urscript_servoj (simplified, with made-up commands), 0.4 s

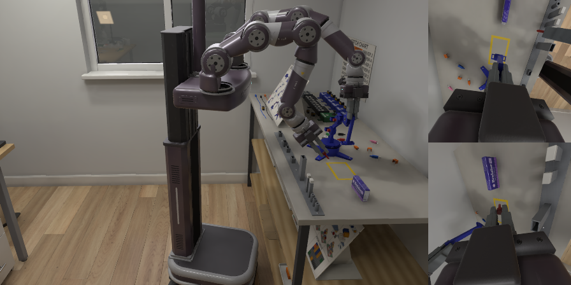R joints -7 58 15 123 1 -58 80, 466 -143 147, 66 6 -74, -71 -25 -66, 13. L joints -17 51 18 59 14 46 -67, 572 -7 251, 5 -19 -98, -97 -26 0, 9. Torso joints 864. Base. Camera 344 -1365 725, -22 88 -42, 97 24 -1
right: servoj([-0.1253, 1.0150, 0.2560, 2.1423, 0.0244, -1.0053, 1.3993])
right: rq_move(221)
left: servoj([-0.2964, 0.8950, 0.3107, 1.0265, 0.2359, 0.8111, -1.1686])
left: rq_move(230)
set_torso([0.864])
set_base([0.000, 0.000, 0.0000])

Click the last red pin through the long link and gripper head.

right: servoj([-0.3874, 1.0967, 0.3754, 2.0596, 0.1834, -1.5450, 1.6040])
right: rq_move(255)
left: rq_move(255)
set_base([0.000, 0.000, 0.0002])
